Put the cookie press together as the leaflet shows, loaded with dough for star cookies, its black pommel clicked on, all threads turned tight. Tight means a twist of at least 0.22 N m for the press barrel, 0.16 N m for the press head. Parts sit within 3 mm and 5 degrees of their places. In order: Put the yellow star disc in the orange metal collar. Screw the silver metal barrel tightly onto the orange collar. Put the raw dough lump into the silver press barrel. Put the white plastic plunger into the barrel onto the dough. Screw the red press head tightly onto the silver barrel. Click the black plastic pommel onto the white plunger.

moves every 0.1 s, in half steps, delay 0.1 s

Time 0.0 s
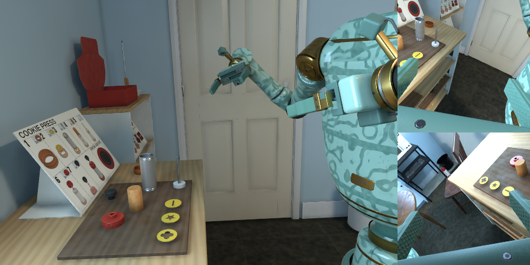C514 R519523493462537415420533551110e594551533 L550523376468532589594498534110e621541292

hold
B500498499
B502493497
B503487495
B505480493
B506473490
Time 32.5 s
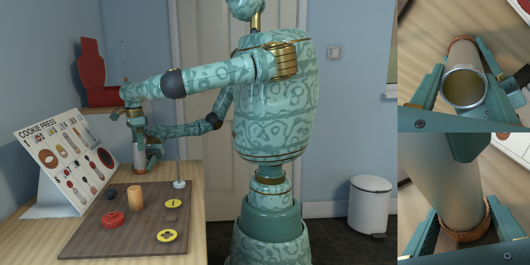C514 R434605520473547416405500531058e514575598 L435581523500600500452500588049e481517467

L500498500500586503500
L502498501500602503500
L502498501502608501500
L500498500502608501500
L499498502503608503500
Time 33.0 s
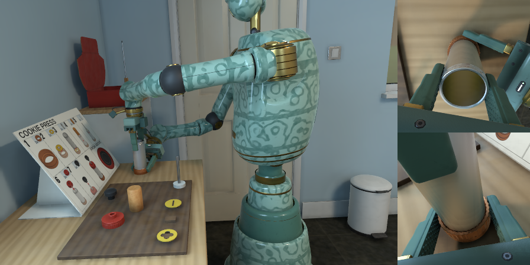C514 R434605520472547416405500531058e514575598 L435581523500600500531500595049e480514467

L500498503504610501500
L500498503503610500500
L502498501502610501500
L502498501502608501500
L502498501503608500500
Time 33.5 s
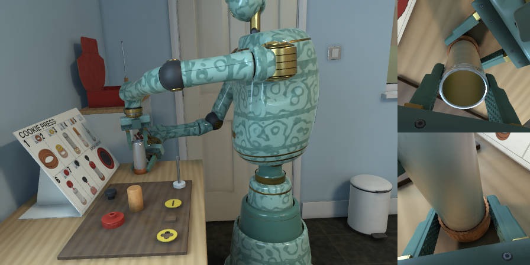C514 R434605520472546416405500531058e514575598 L434581523500600499597500523049e480510468

L502498501503610500500
L502498501503610500500
L502498501502610501500
L502498501502608501500
L499498502502598501500
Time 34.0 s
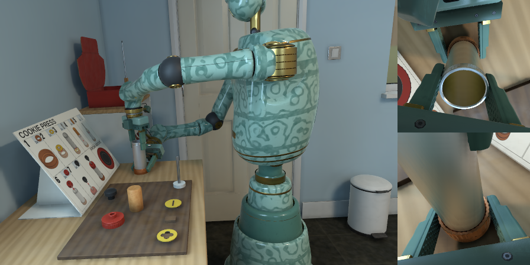C514 R434605520472546416405500531058e514575598 L434582523501600500577499436049e480508469

L499498502502588501500
L500498503502572501500
L502498501502556501500
L500498500502534501500
hold
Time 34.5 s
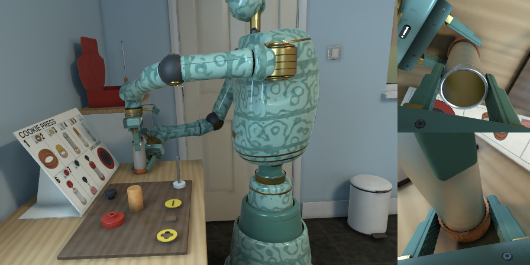C514 R433605520471547416406500533058e514575598 L435582523501600499509499400050e480506470

hold
hold
L500498500502502501513
hold
hold
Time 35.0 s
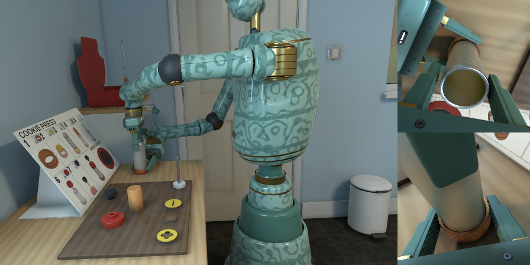C514 R434605520472547416405500532058e514575598 L434582523500600499499499400063e480506470

hold
L500482500500488500500
L501452498500462500500e499480489
L508432481501434496500
L519430448503414490500
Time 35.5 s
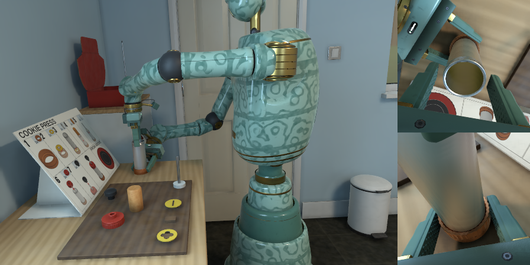C514 R434605520472547416405500531058e514575598 L435575523500600500518500402063e480504469

L530442421507404485500
L537458404511398483500
L537474394515398484497
L537484391517398485500
L537494388519398489500
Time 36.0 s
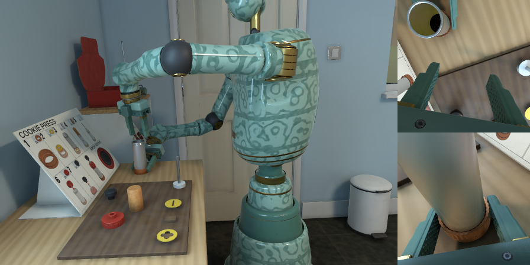C514 R434605520472547416405500531058e514575598 L442563500506599514589501454060e486499441

L535504387519398495500
L532512387520398498500
L529518387519398502500
L527526388516398505500
L527532388515398510500
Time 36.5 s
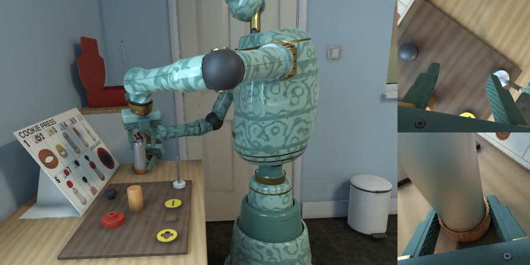C514 R434605520472547416405500531058e514575598 L450566469484594530589501546060e511506407

L524540391513400513500
L521548398510406513500
L510550421507418513500
L495548452503434513500
L488534480501458508500
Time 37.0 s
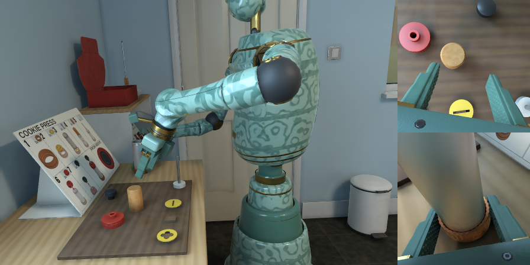C514 R434605520472547416405500531058e514575598 L454578444453587512524500597060e537512395

L491516495500480503500
hold
hold
hold
L486520501
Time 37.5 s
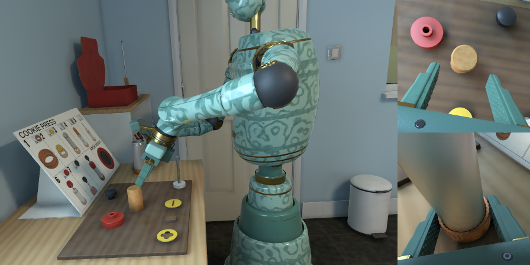C514 R434605520472547416405500531058e514575598 L452581442449586506510500599060e536514395

L473540501500500500490
L472546503
L475540503
L480532502
L487522500
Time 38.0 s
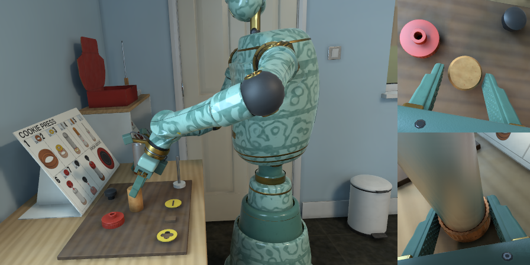C514 R434605520472547416405500531058e514575598 L447590443449586506510499599050e530519398

L496510502
L500502500
hold
hold
L500500500498500499484
hold
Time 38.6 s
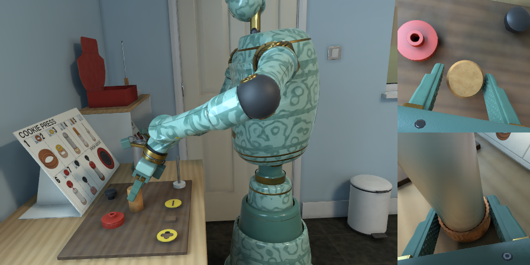C514 R434605520472547416405500531058e514575598 L445593443449586506510499599050e529520399

hold
L502498501500500500493
hold
hold
hold
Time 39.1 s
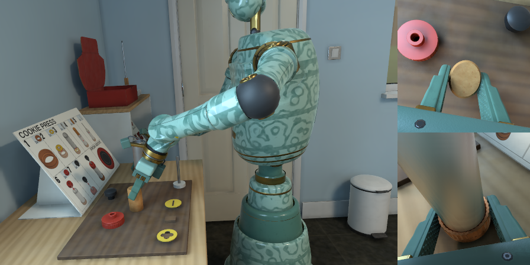C514 R434605520472547416405500531058e514575598 L445593443450586505510500599034e528520399

hold
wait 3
L499480502
L498460509502502501500
L499450540502510501500
L497446577500518500500e468484510
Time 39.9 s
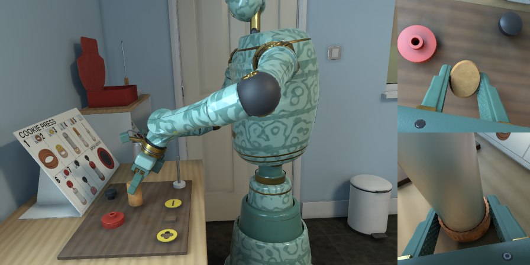C514 R434605520472547416405500531058e514575598 L445589444449586506511500599033e529519399

L494448603500522500500e450486521
L493448613500526500500e445490527
L496450616500528500500e438490535
L495450617500526500500e433486541
L495450617500526500500
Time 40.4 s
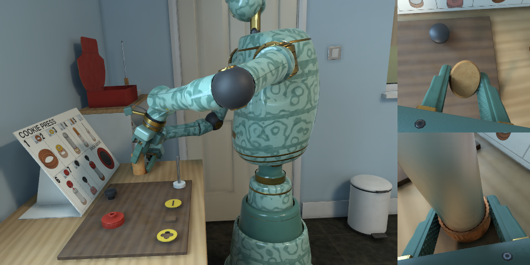C514 R434605520472547416405500531058e514575598 L444574473452586517534500594033e516516405

L495450614500526500500
L496450616503526500500
L495450614503526500500
L496454607502524501500
L497462593500522500500
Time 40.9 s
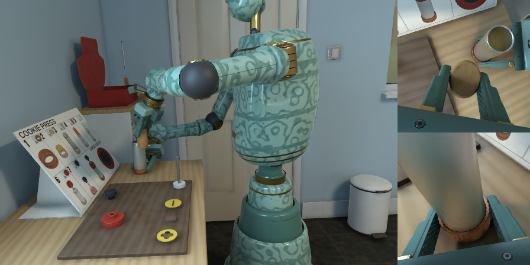C514 R434605520472547416405500531058e514575598 L443562501457586527553500585033e498511420

L498482566500518500500
L501502540502514501500
L502506517
hold
hold
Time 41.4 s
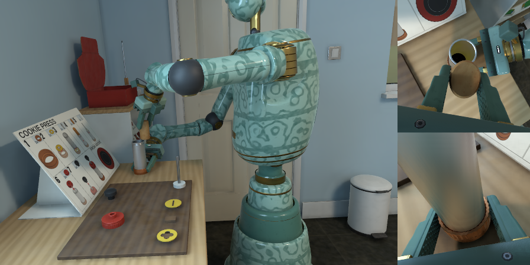C514 R434605520472547416405500531058e514575598 L443558517461586533565500576033e491510430

L480504515
L460508530
L457508534
L465506528
L480506515
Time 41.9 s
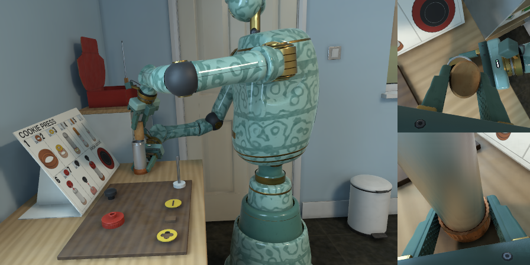C514 R434605520472547416405500531058e514575598 L436560522462586533565500576033e488511436

L493510505
L500518500
L501526498
L501534498
L501538498e502514501
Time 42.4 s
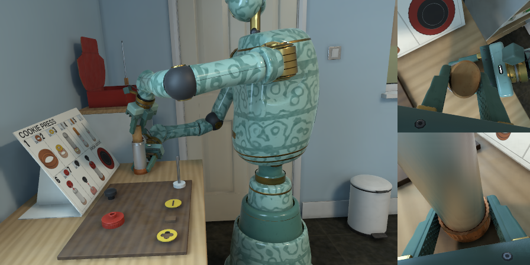C514 R434605520472547416405500531058e514575598 L434565524461586533565500576033e487514439

L502532501
L502520501
L501510498
L501504498
hold
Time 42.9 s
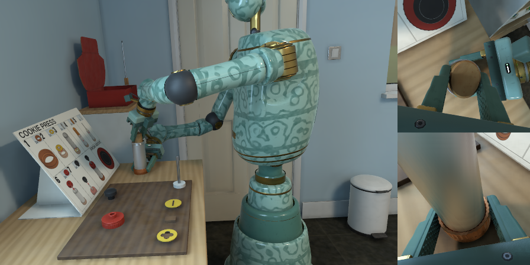C514 R434605520472547416405500531058e514575598 L434572523461586533565500576033e487517439

hold
L500498500500500500522
hold
hold
hold
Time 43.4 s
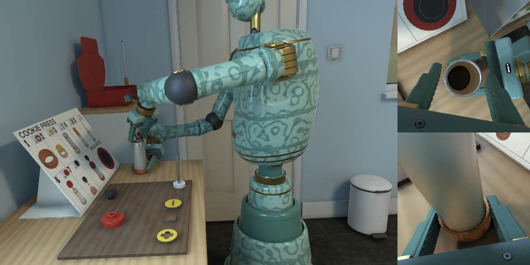C514 R434605520472547416405500531058e514575598 L434572523461586533565500576055e487517439

L503496500
L513480490497496497500
L527466473497488495500
L554474446493474489500
L580490423490462484497
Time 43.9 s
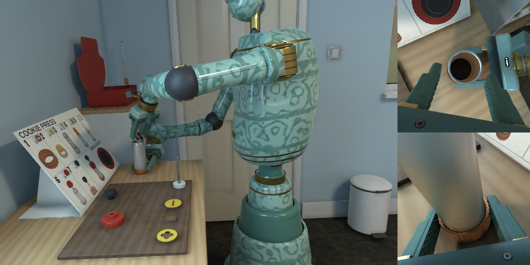C514 R434605520472547416405500531058e514575598 L438567519461587529560500580055e488514437

L593498411489458481500
L598502407491456480497
L598502407491456480500
L597500409492456478497
L593500413495456478500
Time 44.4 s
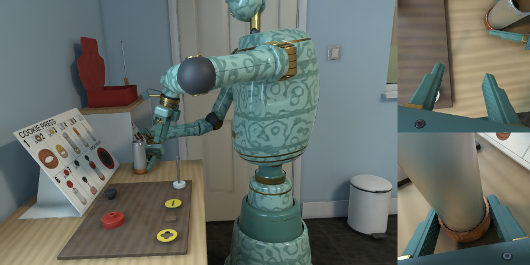C514 R434605520472547416405500531058e514575598 L460567498467594510528499596049e497509421

L586506423496458479497
L560520445497466482500
L530532470499474486497
L511526486499486492500
hold
